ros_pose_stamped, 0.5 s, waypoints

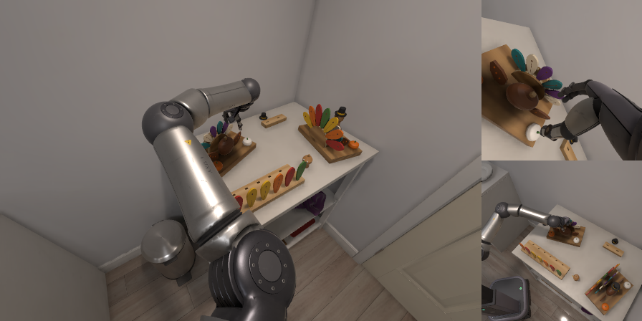R 226 -688 1032, -11 -17 -98, 83 -56 0, 57, tips 12 5 104, 20 74 105, 5 74 105, -9 34 55. Base. Head -78 45. Camera 68 -83 1455, 15 -69 -71, -98 -21 0
pose: {position: {x: 0.2262, y: -0.6876, z: 1.0324}, orientation: {x: 0.878, y: 0.467, z: -0.091, w: 0.049}}
gripper: {position: 0.0571}
thumb: {thumb_x: 0.0124, thumb_y: 0.0046, thumb_z: 0.1044}
index: {index_x: 0.0201, index_y: 0.0743, index_z: 0.1053}
middle: {middle_x: 0.0051, middle_y: 0.0742, middle_z: 0.1054}
ring: {ring_x: -0.0086, ring_y: 0.0340, ring_z: 0.0554}
base: {forward: 0.0000, left: 0.0000, turn_left: 0.000}
head: {pan: -1.357, tilt: 0.785}

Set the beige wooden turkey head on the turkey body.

pose: {position: {x: 0.0295, y: -0.6968, z: 1.0237}, orientation: {x: 0.965, y: 0.235, z: -0.111, w: 0.025}}
gripper: {position: 0.0577}
thumb: {thumb_x: 0.0124, thumb_y: 0.0040, thumb_z: 0.1044}
index: {index_x: 0.0200, index_y: 0.0745, index_z: 0.1052}
middle: {middle_x: 0.0050, middle_y: 0.0746, middle_z: 0.1054}
ring: {ring_x: -0.0086, ring_y: 0.0340, ring_z: 0.0555}
